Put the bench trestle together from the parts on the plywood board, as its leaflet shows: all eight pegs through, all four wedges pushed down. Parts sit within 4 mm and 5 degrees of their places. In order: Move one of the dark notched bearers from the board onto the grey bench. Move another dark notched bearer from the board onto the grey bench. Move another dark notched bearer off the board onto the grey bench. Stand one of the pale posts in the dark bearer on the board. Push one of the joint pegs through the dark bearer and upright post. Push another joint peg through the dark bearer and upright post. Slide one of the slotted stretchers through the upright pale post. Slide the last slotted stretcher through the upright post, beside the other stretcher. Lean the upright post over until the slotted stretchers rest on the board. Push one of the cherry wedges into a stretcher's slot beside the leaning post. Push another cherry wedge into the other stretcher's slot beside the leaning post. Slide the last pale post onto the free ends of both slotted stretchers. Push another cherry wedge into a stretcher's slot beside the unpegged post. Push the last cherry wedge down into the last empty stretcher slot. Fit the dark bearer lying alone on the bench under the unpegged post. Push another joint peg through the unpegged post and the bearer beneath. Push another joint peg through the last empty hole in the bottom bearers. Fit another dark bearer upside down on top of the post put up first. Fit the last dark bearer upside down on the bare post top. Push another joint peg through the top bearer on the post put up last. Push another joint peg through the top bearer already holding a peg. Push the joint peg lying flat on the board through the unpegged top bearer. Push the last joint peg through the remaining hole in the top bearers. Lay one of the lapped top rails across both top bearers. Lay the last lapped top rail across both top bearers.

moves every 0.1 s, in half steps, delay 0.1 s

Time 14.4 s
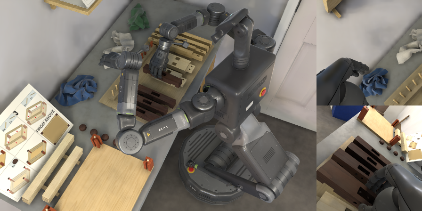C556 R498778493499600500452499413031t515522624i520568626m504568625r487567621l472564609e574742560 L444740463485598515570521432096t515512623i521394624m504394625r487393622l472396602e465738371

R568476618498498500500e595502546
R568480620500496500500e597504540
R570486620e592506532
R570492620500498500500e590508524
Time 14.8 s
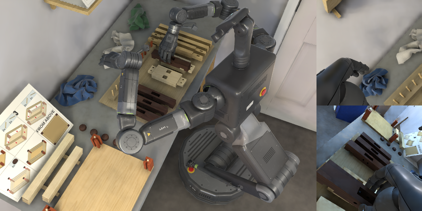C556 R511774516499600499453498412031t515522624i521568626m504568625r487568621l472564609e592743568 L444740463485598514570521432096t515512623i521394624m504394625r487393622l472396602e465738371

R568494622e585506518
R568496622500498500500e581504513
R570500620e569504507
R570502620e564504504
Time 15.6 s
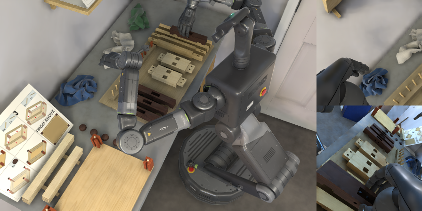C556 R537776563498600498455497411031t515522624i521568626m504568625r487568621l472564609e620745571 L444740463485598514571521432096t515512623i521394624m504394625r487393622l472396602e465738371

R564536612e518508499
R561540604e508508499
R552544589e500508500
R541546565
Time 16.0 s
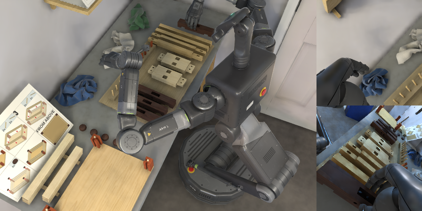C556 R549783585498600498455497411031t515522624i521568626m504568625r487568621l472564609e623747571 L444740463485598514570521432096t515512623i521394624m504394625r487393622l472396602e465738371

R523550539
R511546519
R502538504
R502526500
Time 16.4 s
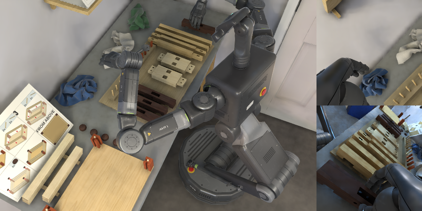C556 R553793593498600498455497411031t515522624i521568626m504568625r487568621l472564609e622750571 L444740463485598514570521432096t515512623i521394624m504394625r487393622l472396602e465738371

R500516498
R500508498
R500502498
hold
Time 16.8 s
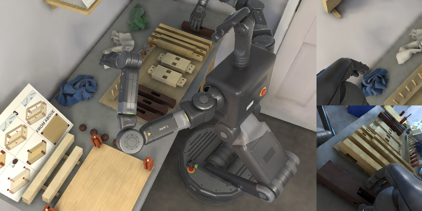C556 R553796593498600498455497411030t515522624i521568625m504568625r487568621l472564609e622751571 L445740463485598514570521432096t515512623i521394624m504394625r487393622l472396602e465738371

hold
Rt500512497i500493498m500497499r500499500
Rt499500500i500500501m500499500r500499500
Rt500499500i500501500m500501500r500501500l500501500
Rt500499500i500502500m500502500r500502500l500502500
R502500500t500499500i500502500m500503500r500503500l500503500
Rt500498500i500503500m500503500r500503500l500504500
Rt500496500i500506500m500505500r500507500l500510500
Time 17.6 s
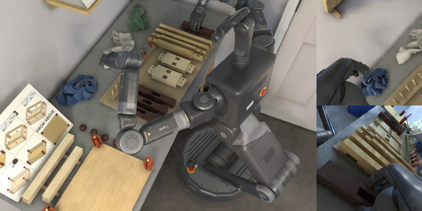C556 R553796593498600498455498411036t515519624i521571626m504571625r487570622l472567609e622751571 L444740463485598514570521432096t515512623i521394624m504394625r487393622l472396602e465738371

Rt500497500m500505500l500511500
Rt500499500
hold
hold
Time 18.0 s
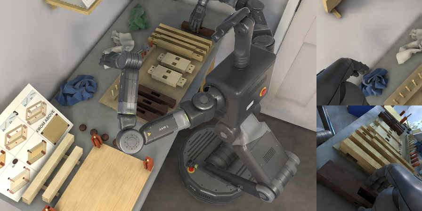C556 R553796593498600498455498411044t515517624i521576626m504576625r487577622l472578609e622751571 L444740463485598514570521432096t515512623i521394624m504394625r487393622l472396602e465738371

hold
R502496498
R502494498
R502484498
R500470500
R500456500
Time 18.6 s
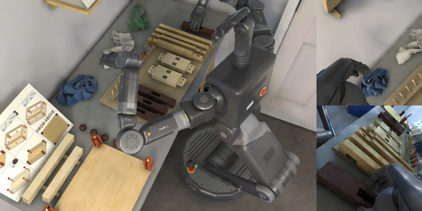C556 R553794593498600498455498411044t515517624i521576626m504576625r487577622l472578609e622750571 L444740463485598514570521432096t515512623i521394624m504394625r487393622l472396602e465738371

R500448500
R502450498
R502460498
R502476498
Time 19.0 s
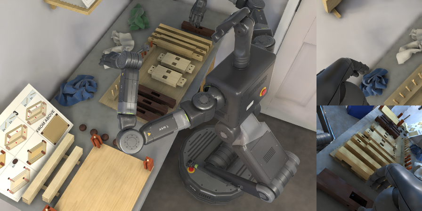C556 R553785593498600498455498411044t515517624i521576626m504576625r487577622l472578609e622747571 L444740463485598514570521432096t515512623i521394624m504394625r487393622l472396602e465738371

hold
hold
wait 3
R500498496
hold
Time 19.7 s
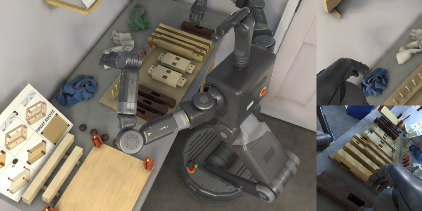C556 R553784593498600498455498411044t515517624i521576626m504576625r487577622l472578609e621747571 L444740463485598514570521432096t515512623i521394624m504394625r487393622l472396602e465738371

hold
hold
B500501501
B498505508
B494513521
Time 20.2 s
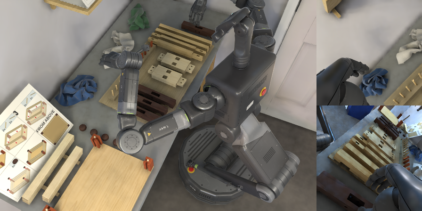C556 R553784592498600498455498411044t515517624i521576626m504576625r487577622l472578609e620747571 L444740462485598514571521432096t515512623i521394624m504394625r487393622l472396602e466738370

B489522536
B484531550
B480538561
B477543569
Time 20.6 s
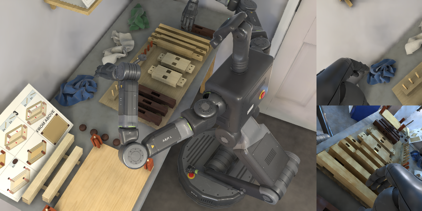C556 R533784577498600498466497406044t515517624i521576626m504576625r487577622l472578609e599747561 L440740435483598512578521441096t515512623i521394624m504394625r487393622l472396602e473738341

B476546574
B475547576
B476545574
B478541567
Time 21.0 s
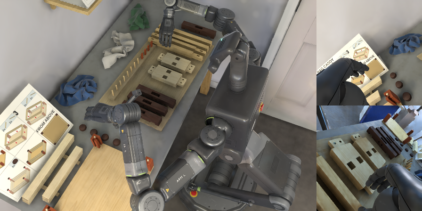C556 R500784541499600498486498401044t515517624i521576626m504576625r487577622l472578609e568747540 L439740383481598509589521459096t515512623i521394624m504394625r487393622l472396602e491738298

B481536559
B484529548
B489521534
B494512519
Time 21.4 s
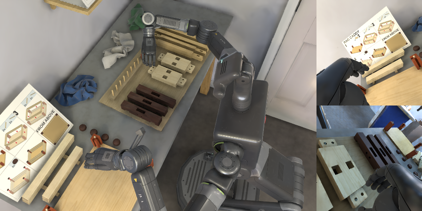C556 R481784510499600498503498400044t515517624i521576626m504576625r487577622l472578609e550747522 L446740344480598506594521474096t515512623i521394624m504394625r487393622l472396602e509738272

hold
hold
hold
hold
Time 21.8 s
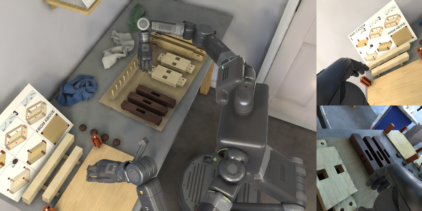C556 R479784507499600497504498400044t515517624i521576626m504576625r487577622l472578609e549747521 L447740341480598505595521475096t515512623i521394624m504394625r487393622l472396602e510738271

hold
hold
hold
hold
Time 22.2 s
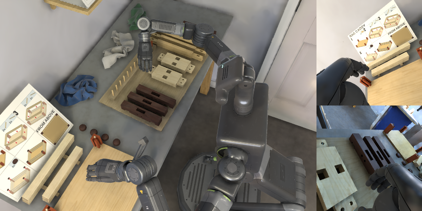C556 R479784506499600498505498400044t515517624i521576626m504576625r487577622l472578609e549747521 L448740340480598505595521475096t515512623i521394624m504394625r487393622l472396602e511738270

R501498486500504500500t500501500i500499499m500499500r500499500l500499500
R502498466500510500500
R504498436500518500500t500501500
R502498412502526500500
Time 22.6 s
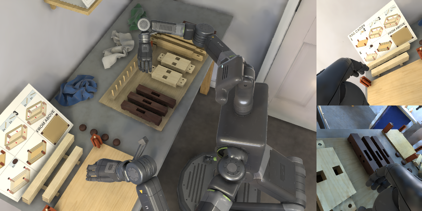C556 R479784502499600498500498400043t515518624i521575625m504575625r487576622l472578609e551748522 L447740340480598505595521475096t515512623i521394624m504394625r487393622l472396602e511738270

R503498390502534500500
R501498374500538500500e519500507
R503500365500540500500e508498503
R503498367500538500500e494496498
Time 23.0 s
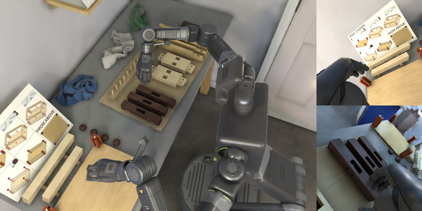C556 R479784480500600499478499403042t515518624i521575625m504575625r487576622l472578609e554748524 L447740340480598505595521475096t515512623i521394624m504394625r487393622l472396602e511738270

R502498376500536500500e481500493
R501498392500532500500e477498492
R503498420498524500500e479498491
R504498446498516500500
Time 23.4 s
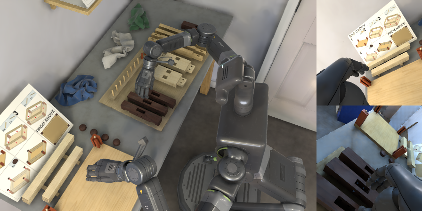C556 R479784457500600501456501410042t515518624i521575625m504575625r487576622l472578609e550748522 L447740340480598505595521475096t515512623i521394624m504394625r487393622l472396602e510738270

R502498476
hold
hold
R502498500
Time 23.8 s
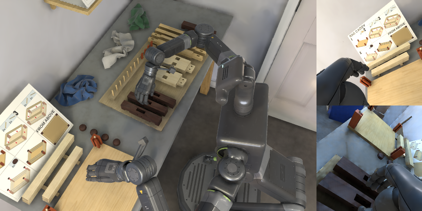C556 R479784452500600500451500413042t515518624i521575625m504575625r487576622l472578609e549748521 L447740340480598505595521475096t515512623i521394624m504394625r487393622l472396602e511738270

hold
R502502500
R502510500
R502520500500502500500
R502530502
R502534502
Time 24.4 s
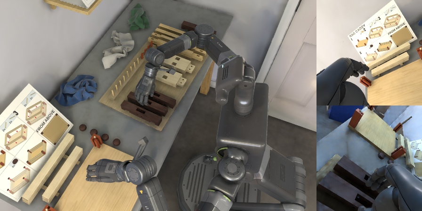C556 R479786452500600500451500413042t515518624i521575625m504575625r487576622l472578609e549749521 L447740340480598505595521475096t515512623i521394624m504394625r487393622l472396602e511738270

R502532502
R502526500
R502520500
R502516500
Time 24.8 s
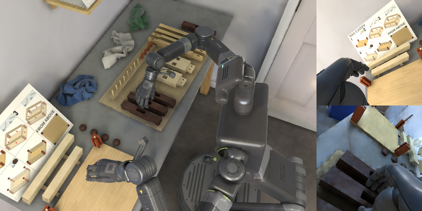C556 R479793452500600500451500413042t515518624i521575625m504575625r487576622l472578609e550752521 L447740340480598505595521475096t515512623i521394624m504394625r487393622l472396602e511738270

R502512500
R504512502m500501501
hold
hold
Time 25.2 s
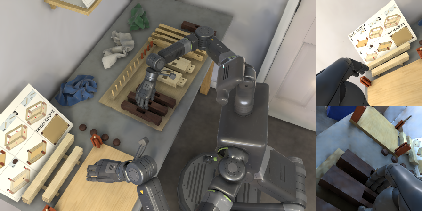C556 R479794452498600499451498413042t515518624i521575625m504574625r487576622l472578609e551752522 L448740340480598505595521475096t515512623i521394624m504394625r487393622l472396602e511738270

Rm500502501
hold
Rt500503500i500498500m500499501r500497500l500497500
Rt500505500i500496501m500497501r500495500l500495500
Rt500505500m500496501r500495500l500495500
Rt500501500i500496500m500496500r500495500l500495500
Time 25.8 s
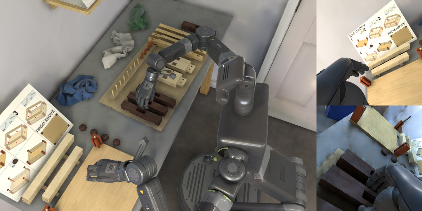C556 R479794452498600498451498413038t515521624i521573626m504574625r487572622l472574609e551752522 L448740340480598505595521475096t515512623i521394624m504394625r487393622l472396602e511738270

Rt500499500i500494500m500495500r500495500l500495500
Ri500494500m500495500r500499500l500495500
Ri500499500r500501500l501495500
Ri500501499m500496500l501495500
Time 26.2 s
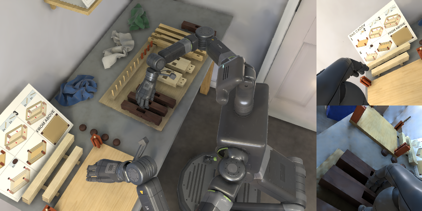C556 R479794452498600498451498413034t515519625i521568626m504570625r487569622l472568609e551752522 L448740340480598505595521475096t515512623i521394624m504394625r487393622l472396602e510738270

Rm500499501l500495500
Rt501510499i500492499m500499500r500498500l500499500
Rt501519496i500488498m500498499r501497499
Rt502525493i500486496m500496498r501496499
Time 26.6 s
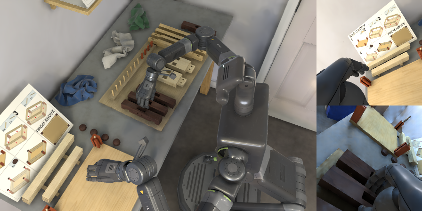C556 R479794452498600498451498413032t515520625i521567625m504568625r487569622l472563609e551752522 L448740340480598505595521475096t515512623i521394624m504394625r487393622l472396602e510738270

hold
Ri499486496m500495499
hold
Ri499485496
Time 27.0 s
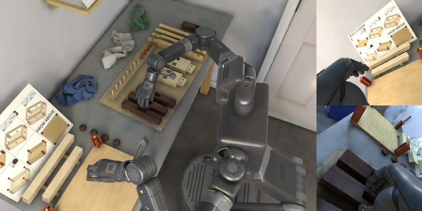C556 R479794452498600498451498413031t515522624i521567625m504568624r488568621l473564609e551752522 L448740340480598505595521475096t515512623i521394624m504394625r487393622l472396602e510738270

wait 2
R502502502 L500498500500506502500
R502492502 L500498500502512502500
R502474500 L502500498502522504500
R500454500 L504500496504530504500
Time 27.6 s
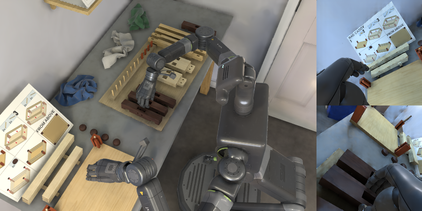C556 R479793452500600499451499413031t515522624i521567626m504568625r488568621l473564609e550752522 L447740340479598507593522471096t515512623i521394624m504394625r487393622l472396602e513739269

R490436495e482470495 L504500494504542506500
R475430490502498500500 L504498494507548508500
R449432481500498502500 L502498494507552510500
R426442475500496502500 L502500494507550510500
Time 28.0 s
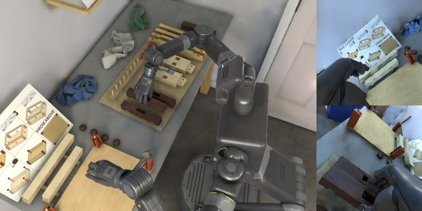C556 R476782451500600500451500413031t515522624i521567626m504568625r488568621l473564609e544746519 L448740339479596516580527446096t515512623i521394624m504394625r487393622l472396602e520739265

R402456469 L500500496507546510500
R387468464498496502500 L500500496505538508500
R381488460e408490422 L502498498504528506500
R383508460e414494416 L504496498502518504500
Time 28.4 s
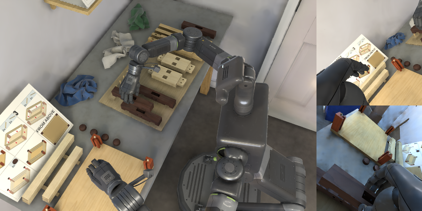C556 R456774444499600499453499412031t515522624i521567626m504568625r488568621l473564609e526744506 L447740339479594526559533427096t515512623i521394624m504394625r487393622l472396602e522740264

R389530463500498502500e422502409 L504496500502510502500
R398546467
R418560474
R441568482
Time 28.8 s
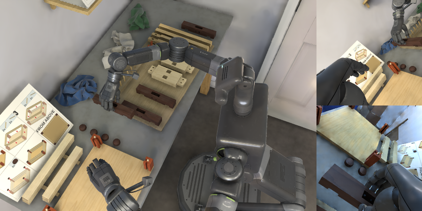C556 R434781437500600498455498411031t515522624i521567626m504568625r488568621l473564609e512746488 L447740338480594528554535423096t515512623i521394624m504394625r487393622l472396602e523740264

R467562492
R486554499
R496540500t500523494r499498500l500499500
R500528502
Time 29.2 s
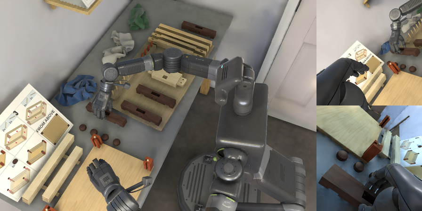C556 R428791435499600498454498411031t515522624i521567626m504568625r488568621l473564609e510750483 L447740338480594528554535423096t515512623i521394624m504394625r487393622l472396602e523740264

R502516500
R502508502500500502500t501523494m501494498r500497499
R502502502
L502498502
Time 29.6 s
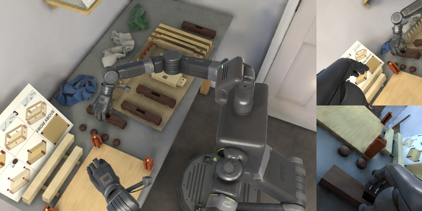C556 R427796435498600499454498411031t515522624i521567626m504568625r487568622l473563609e510752482 L447740338480594528554535423096t515512623i521394624m504394625r487393622l472396602e523740264

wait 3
R504500500t501518496i500488497m500496499r500498500
Rt500506499i500496499m500499500r500499500
Rt500499500i500501500m500501500r500501500l500501500
Rt500499500i500502500r500502500l500502500
Rt500499500i500502500m500502500r500502500l500503500
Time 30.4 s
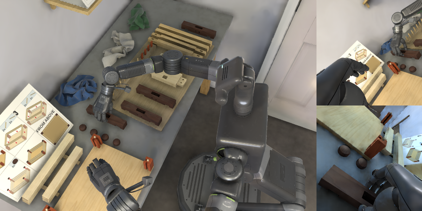C556 R428796435498600499454498411034t514520624i521568626m504569625r487569622l472564609e510753482 L447740339480594528554535423096t515512623i521394624m504394625r487393622l472396602e522740264

R502498502t500498500i500502500m500503500r500503500l500503500
Rt500495500i500507500m500506500r500507500l500507500
Rt500496500l500512500
Rt501499500m500504500l500511500
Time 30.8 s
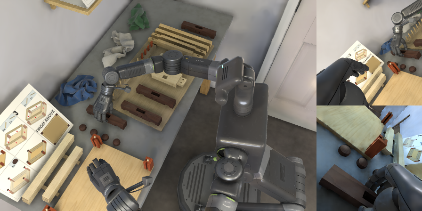C556 R428796435498600499454498411042t514516624i521574626m504574625r487574622l472570609e510753482 L447740339480594528554535423096t515512623i521394624m504394625r487393622l472396602e522740264

Rr501501500
hold
Rt500501500
hold
R502496502
R502490502
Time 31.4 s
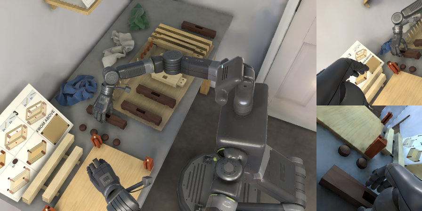C556 R428796435498600499454498411044t515517624i521576626m504576625r488577622l472579609e510752482 L447740339480594528554535423096t515512623i521394624m504394625r487393622l472396602e522740264

R502478502
R504466502
R512454505e503474514
R523448510
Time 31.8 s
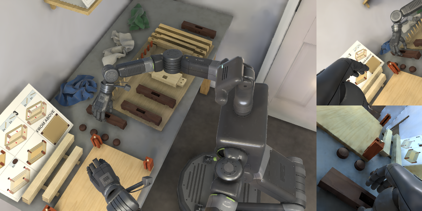C556 R428791435498600499454498411044t515517624i521576626m504576625r488577622l472579609e510750483 L447740339480594528554535423096t515512623i521394624m504394625r487393622l472396602e522740264

R546454525500502500500
R571468537
R598484553500502498500
R616496560500502498500e585504600
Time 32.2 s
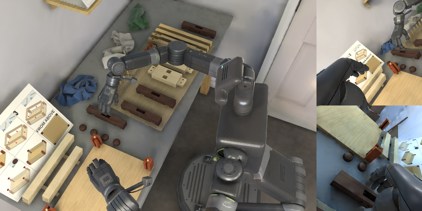C556 R440784441498600499453498412044t515517624i521576626m504576625r488577622l472579609e519748498 L447740339480594528554535423096t515512623i521394624m504394625r487393622l472396602e522740264

R625502564
R627502564500502498500
R627502564500502496500
R625504564502502496500
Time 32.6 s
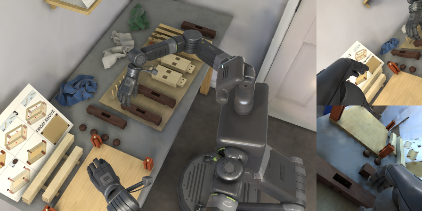C556 R464785454498600499452499412044t515517624i521576626m504576625r488577622l472579609e540749516 L447740339480594528554535423096t515512623i521394624m504394625r487393622l472396602e523740264

R614502558
R602504553500502498500
R579502541e578488529
R552500527500502498500
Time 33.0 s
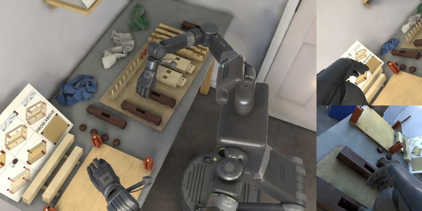C556 R484785464499600500451499413044t515517624i521576626m504576625r488577622l472579609e560748525 L448740339480594528554535423096t515512623i521394624m504394625r487393622l472396602e522740264

R527498512
hold
R502500502
hold
